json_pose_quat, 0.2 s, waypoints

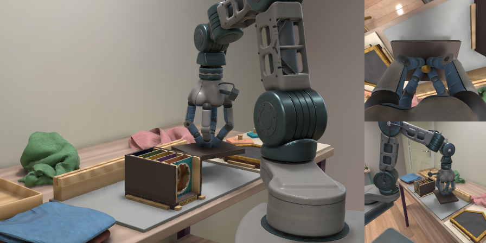R 311 -426 879, 0 0 -100, 100 1 0, 14, tips 0 -15 157, 17 0 157, 0 19 158, -17 0 157. Base. Camera 62 1061 1248, 21 -96 -21, -98 -21 2
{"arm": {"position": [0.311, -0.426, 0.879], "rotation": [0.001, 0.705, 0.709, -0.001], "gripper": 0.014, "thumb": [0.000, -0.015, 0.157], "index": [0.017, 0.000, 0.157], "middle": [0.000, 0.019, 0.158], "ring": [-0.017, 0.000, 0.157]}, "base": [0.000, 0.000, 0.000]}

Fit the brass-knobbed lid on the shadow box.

{"arm": {"position": [0.314, -0.417, 0.910], "rotation": [0.001, 0.759, 0.652, -0.001], "gripper": 0.000, "thumb": [0.000, -0.005, 0.153], "index": [0.004, 0.000, 0.151], "middle": [0.000, 0.003, 0.150], "ring": [-0.004, 0.000, 0.151]}}
